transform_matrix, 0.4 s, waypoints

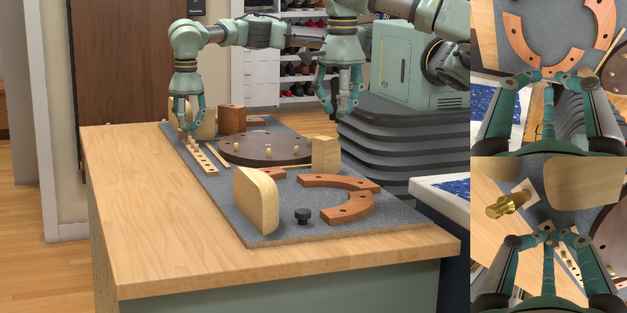R 636 -135 64, 0 1 -100, -51 86 1, 7, tips 0 -11 146, 10 6 146, -10 6 146. L 424 362 201, 0 -1 -100, 71 -71 0, 24, tips 0 20 147, 17 -10 147, -17 -9 147. Base. Camera 975 1565 479, -26 -93 -28, -96 27 0
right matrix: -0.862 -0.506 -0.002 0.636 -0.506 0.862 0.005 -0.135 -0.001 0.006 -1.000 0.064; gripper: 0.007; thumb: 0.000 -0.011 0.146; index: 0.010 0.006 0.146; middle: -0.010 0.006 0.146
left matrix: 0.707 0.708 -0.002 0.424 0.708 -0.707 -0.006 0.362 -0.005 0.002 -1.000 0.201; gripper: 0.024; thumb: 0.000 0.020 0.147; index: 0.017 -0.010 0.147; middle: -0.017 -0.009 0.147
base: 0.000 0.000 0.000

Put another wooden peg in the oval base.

right matrix: -0.752 -0.660 -0.001 0.557 -0.660 0.752 0.003 -0.125 -0.001 0.003 -1.000 0.103; gripper: 0.000; thumb: 0.000 -0.003 0.142; index: 0.001 0.000 0.141; middle: 0.000 0.000 0.141
left matrix: 0.707 0.708 -0.002 0.423 0.708 -0.707 -0.005 0.363 -0.005 0.002 -1.000 0.201; middle: -0.017 -0.010 0.147
base: 0.000 0.000 -0.001
